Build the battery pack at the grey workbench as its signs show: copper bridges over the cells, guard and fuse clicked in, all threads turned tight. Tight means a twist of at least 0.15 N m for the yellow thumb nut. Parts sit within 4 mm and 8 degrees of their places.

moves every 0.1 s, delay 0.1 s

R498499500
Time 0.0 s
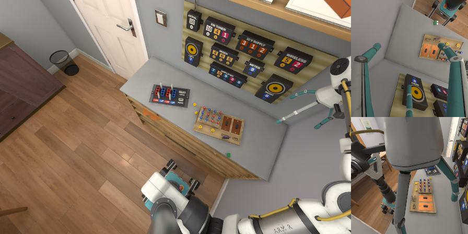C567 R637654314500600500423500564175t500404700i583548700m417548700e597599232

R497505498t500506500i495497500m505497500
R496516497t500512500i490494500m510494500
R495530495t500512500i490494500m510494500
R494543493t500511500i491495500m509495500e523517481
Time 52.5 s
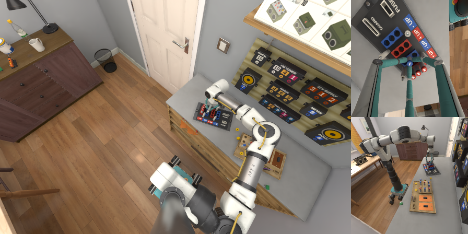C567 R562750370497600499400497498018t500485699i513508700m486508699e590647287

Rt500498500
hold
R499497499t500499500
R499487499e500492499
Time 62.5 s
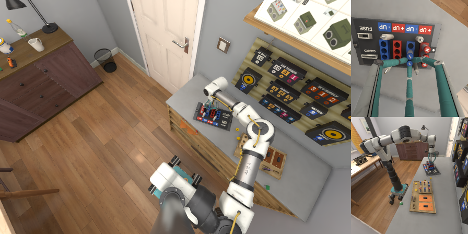C567 R564749374501600501431500572012t500488699i511507699m489506699e585646289

hold
hold
hold
hold
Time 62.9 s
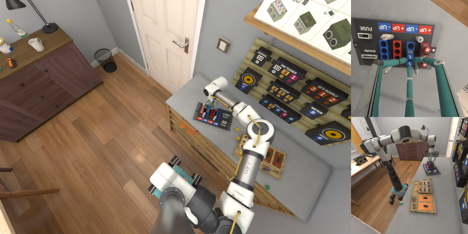C567 R564749374501600501431500572012t500488699i512506699m489507699e585646289

hold
Rm511493496
hold
hold
Rt500504499i494497498m506496498
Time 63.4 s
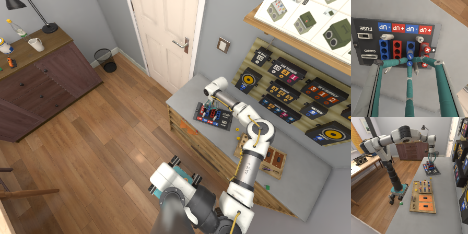C567 R564749374501600501431500572012t500488699i511506699m489507699e585646289

Rt500501500i500500501m501500500
Rt500499500i501500500m499501500
Rt500498500i501501500m499501500
Rt500498499i502501499m498501499
Rt500497500m498501500
Ri502501500m497501500
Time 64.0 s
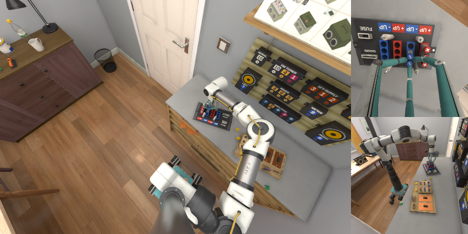C567 R564749374501600501431500572017t500486699i514507699m487508699e585646289

Rt500498500
R499493500t500498500
R499481500
R502468496t500498501i502502501m498501500
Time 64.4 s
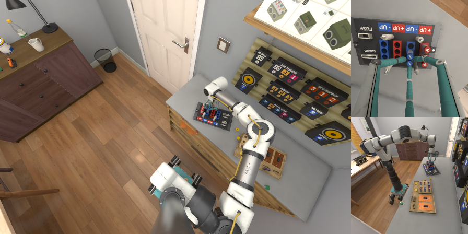C567 R564747374501600501431500572023t500482699i515508699m484509699e585645289

R508457491500501500500e511474488
R520458481500502500500e521469480
R533468470e532471472
R544482460500503500500e542478464
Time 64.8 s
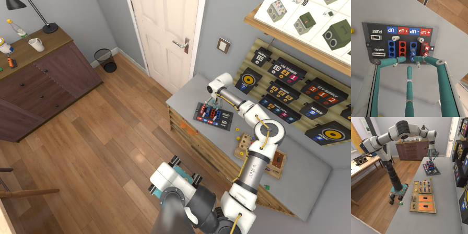C567 R568737371501600501432500573027t500481700i517510700m483510699e589639286

R551492455e545485461
R553497454500503500500e544488458
R553500453499503500500e541492457
R553501453e539495456
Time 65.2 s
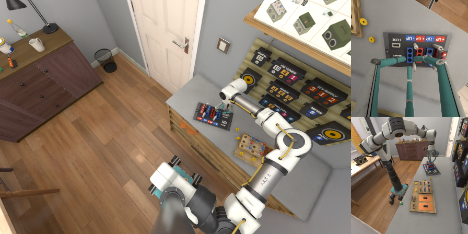C567 R586735356501600501434500575027t500481700i517510700m483510699e605632270

R553502453499503500500e537497454
R553502453e534498455
R552502453499503501500e532500453
R552502453e529500452
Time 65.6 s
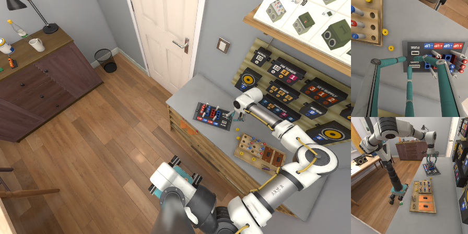C567 R603736342501600501437500577027t500481700i517510700m483510699e616630256

R553502453499503500500e526501453
R553501453500503500500e524501452
R553502453500503500500e522503452
R552504454
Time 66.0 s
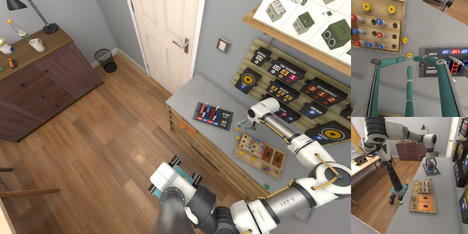C567 R619736327500600501439499579027t500481700i517510700m483510699e624630241

R550508456499502500500
R542513463499502500500e517521463
R531518472e514525473
R519518482500502499500
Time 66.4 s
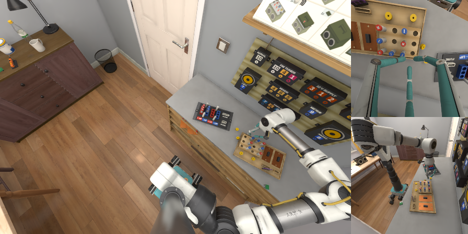C567 R633740315499600500440499580027t500481700i517510700m483510699e629635229

hold
R503505496500501499500
hold
hold
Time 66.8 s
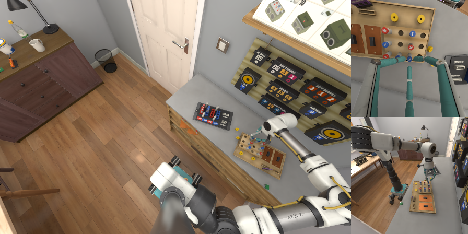C567 R636744313500600500442500581027t500481700i517510700m483510699e630638227

hold
R498507500
R498515500
R498521500
R499520500
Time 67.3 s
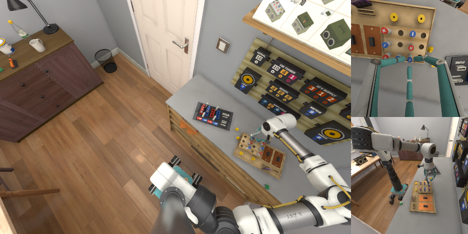C567 R636746313500600500442500581027t500481700i517510700m483510699e631639227

R499514500
R499507500500500500500
hold
Rt500504500i497498500m502499500
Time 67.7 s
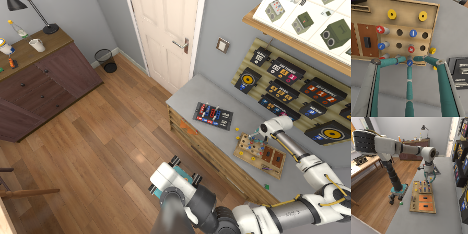C567 R636751313500600500442500581027t500481700i517510700m483510699e631642228

Rt500506500i495497500m504497500
Rt500506500
Rt500506500i495497500m504498500
Rt500506500i495497500m504498500
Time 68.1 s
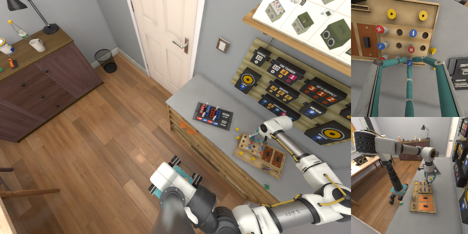C567 R636751313500600500441500581016t500487700i513508700m486508699e631642228

Rt500501499i499499499m504498500
Rt500505498i494496497m504497498
Rt500510496i488492495m510494496
Rt500512496i486491495m512493495
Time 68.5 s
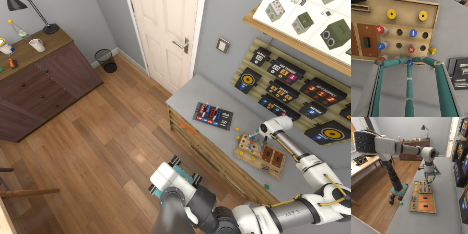C567 R636751313500600500442500581014t500488700i512507700m488507700e631642228

hold
hold
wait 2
R498497500
hold
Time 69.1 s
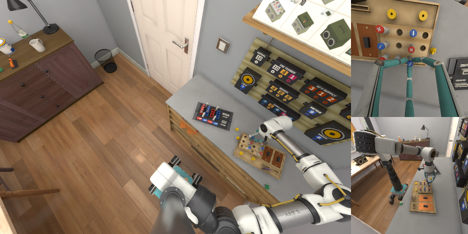C567 R636751313500600500441500581012t500489699i511507700m488507699e631642228

hold
hold
hold
R499493500
R499487500
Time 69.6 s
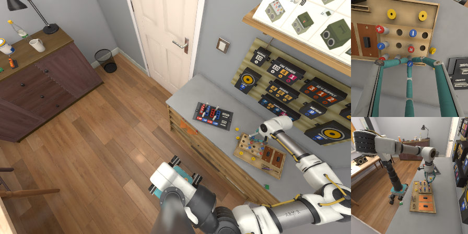C567 R636751313500600500442500581012t500489699i511507700m488507699e631642228

R499477500
R498469499e498485495
R498456500
R496446502500502500500t500510497m513494495
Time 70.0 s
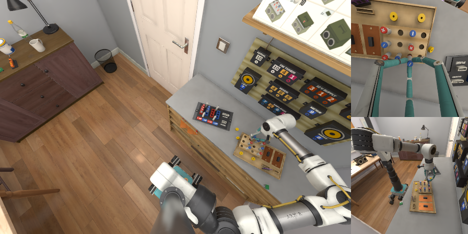C567 R636744313500600500442500581012t500489699i511507700m488507699e631639227

R482445510500507500500
R467453520500514500500e490477514
R452467531500519500500e486478528
R443479537500522500500e483481538
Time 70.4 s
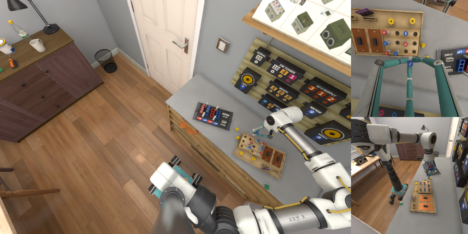C567 R629727318500600501451499587012t500489700i511507700m489507699e627630229

R438488540500523501500e481486543
R436493541500523501500e479489545
R436495541500523501500e478493545
R436496541501523501500e475493546
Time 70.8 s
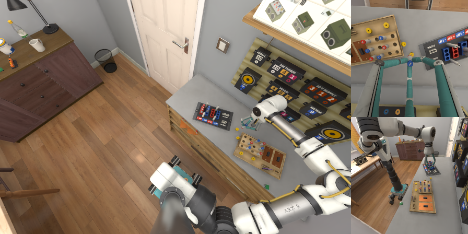C567 R612725329500600500471500596012t500489700i511507700m489507699e623626239

R436497541501523500500e472493546
R436496541501523500500e469494546
R436496541501523500500e466495546
R436496541501523501500e464497545
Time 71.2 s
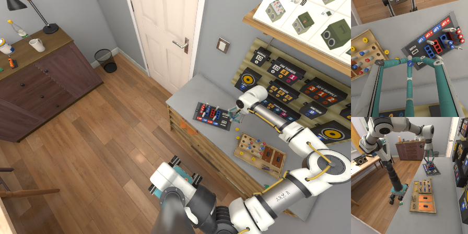C567 R591724344500600501499499600012t500489700i511507700m489507699e611622258

R436496541501523501500e461499545
R436497541501523501500e459501544
R436502540501523501500e457506544
R440510538501522501500e457510542
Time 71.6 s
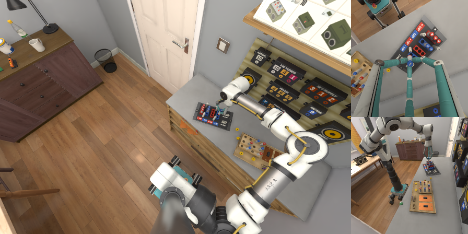C567 R571723357500600502524499597012t500489700i511507700m489507699e599622272

R454527529501518501500e466517535
R470542518501513500500
R485548508
R493542503
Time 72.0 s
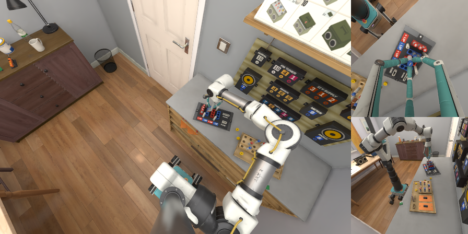C567 R561732364500600502539498592012t500489700i511507700m489507699e591626280

R498528501
hold
R498505500
hold
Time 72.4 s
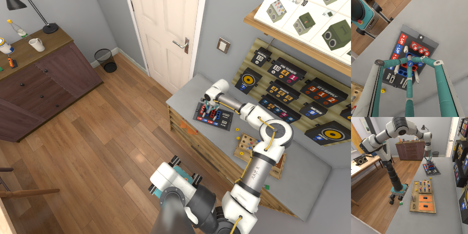C567 R560741364500600502541498591012t500489700i511507700m489507699e590632283

hold
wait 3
R499503499500500499500
R498506499500500498500
R498509499500500497500
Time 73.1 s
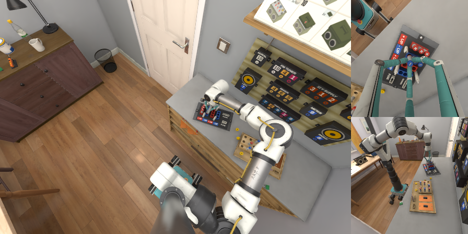C567 R560742364500600503541498591012t500489700i511507700m489507699e590632284

R498510500
R498511500e495504504
R499512500t500509497i486490494m512492495
R499512500
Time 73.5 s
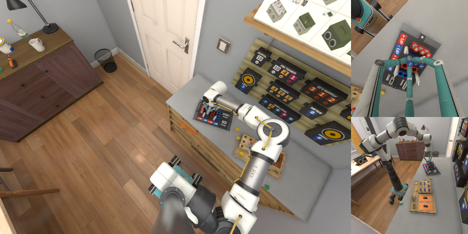C567 R560745364502600502541497591012t500489700i511507700m489507699e589633285

R499511499
R499508500
R499505500
hold
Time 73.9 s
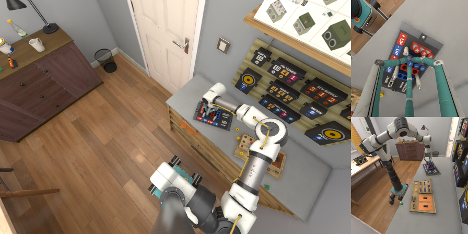C567 R560749364502600503541497591012t500489700i511507700m488506699e588635286

hold
hold
Ri487490494m513494495
hold
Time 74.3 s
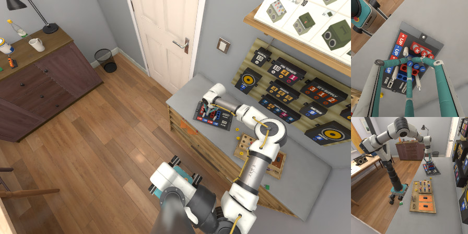C567 R560750364502600503541497591012t500489700i511507700m488507699e588635286

hold
Rt500505499i493495498m506497498
Rt500499500i499500500m500499500
Ri501501500m499500500
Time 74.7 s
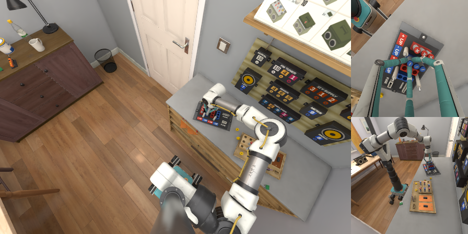C567 R560750364502600503541497591014t500488700i512507700m488507699e588635286

Rt500499500i501501500m499501500
Rt500499500i502501500m498501500
Rt500497500m498501500
Rt500495500i503501500m497502500
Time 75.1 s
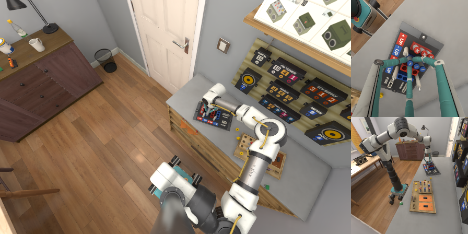C567 R560750364502600503541497591019t500486700i514509700m486508700e588635286

Rm498501500
Rm499500500
Ri500500499
R498493500
R498482499
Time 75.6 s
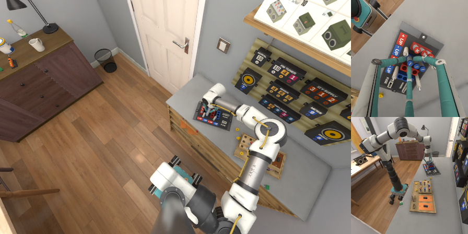C567 R560750364502600503541497591024t500482700i516509700m484509700e588635286

R502468497t500498500i501501500m499501500
R508457491500498500500e510476485
R520458482500497500500e519473477
R533469471499495501500i501500500e530478469
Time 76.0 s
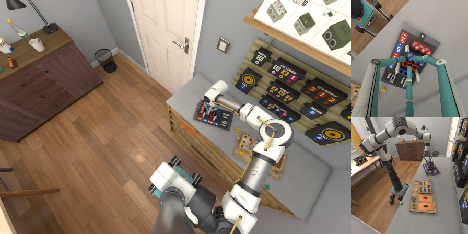C567 R562738362502600503539496592027t500480700i517510699m483510700e591628281

R544482462499495501500e538484463
R550492457499494500500e541489459
R552498455499494500500e540493458
R552500454499494500500e538495457
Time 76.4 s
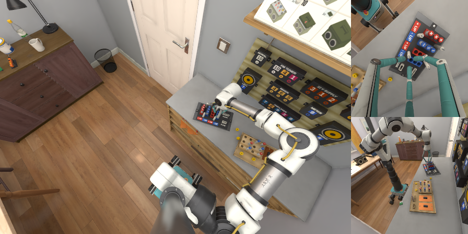C567 R575734352501600503535497594027t500480700i517510700m483510700e600624272

R553502454499494500500e537498455
R553501455499494500500e535500454
R552502454498494500500e532502455
R552502455499494500500e530503453
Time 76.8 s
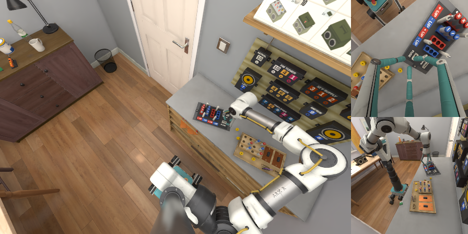C567 R594735336501600502528498596027t500480700i517510700m483510700e614622254

R552502455499493500500e532511449
R552502455499493500500e533518446
R553502454499494500500
R553502454499494500500e528524444
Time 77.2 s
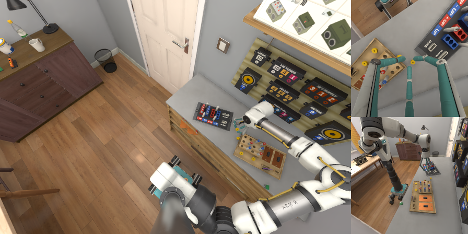C567 R610736322500600501521499598027t500480700i517510700m483510700e624626238

R552504456499494500500e524526446
R549508457499494500500
R542513464499495500500
R531518473499496499500
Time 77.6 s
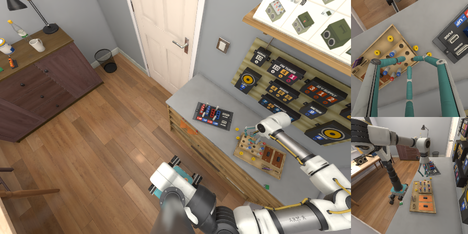C567 R626738309499600501514499599027t500480700i517510700m483510700e630633222

R518518483499497499500e507518484
R508512491
hold
R500501498
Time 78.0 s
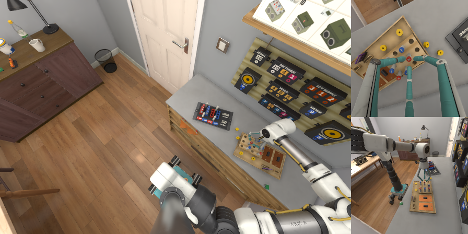C567 R631743305500600500512500599027t500480700i517510700m483510700e631637219

hold
R499499500
hold
R499503500
R499512500
R499518500
